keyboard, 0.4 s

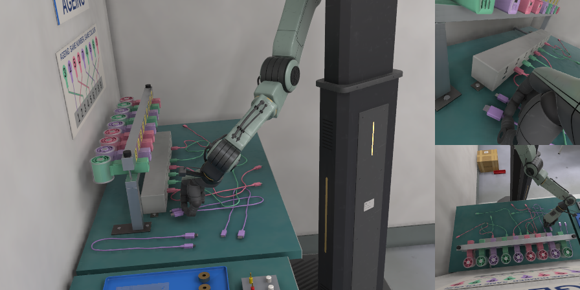R -141 699 1203, -29 95 -9, -31 0 95, 0, tips 22 45 128, 25 63 131, 8 52 83, -13 48 74. Base. Camera 713, -3 38 93, 100 7 0

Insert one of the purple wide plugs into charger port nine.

> r5 w1 middle 0 0 -3 ring 0 1 -4
